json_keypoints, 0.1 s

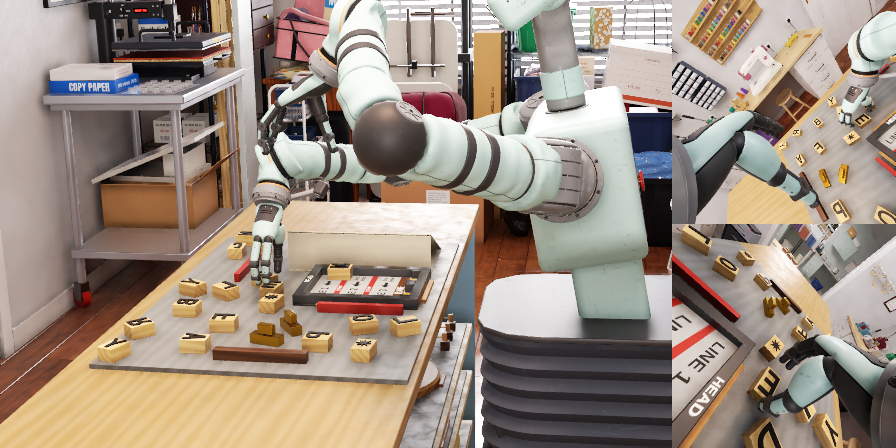R 546 49 51, 0 0 -100, 10 99 0, 53, tips 13 6 105, 18 72 105, 3 72 105. L 448 197 298, 0 0 -100, -100 0 0, 81, tips 13 10 103, 18 -89 104, 3 -90 105. Base. Camera 42 1784 617, 21 -94 -26, -98 -21 -3
{"right": {"points": [546.4, 48.6, 171.4, 542.3, 12.3, 51.4, 550.0, 85.0, 51.4], "thumb": [12.6, 6.4, 104.8], "index": [18.1, 72.2, 105.3], "middle": [3.5, 72.1, 105.3]}, "left": {"points": [447.9, 197.3, 418.1, 397.4, 197.2, 298.2, 498.0, 197.1, 298.0], "thumb": [12.8, 10.3, 103.3], "index": [17.8, -89.0, 104.3], "middle": [3.4, -89.5, 105.2]}, "base": [0.0, 0.0, 0.000]}

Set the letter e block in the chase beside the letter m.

{"right": {"points": [545.9, 48.5, 169.5, 541.9, 11.9, 49.5, 549.5, 85.1, 49.5], "thumb": [12.4, 6.6, 104.8], "index": [18.1, 72.3, 105.3], "middle": [3.5, 72.2, 105.3]}, "left": {"points": [447.2, 197.2, 418.3, 396.8, 197.3, 298.4, 497.4, 197.2, 298.3]}}
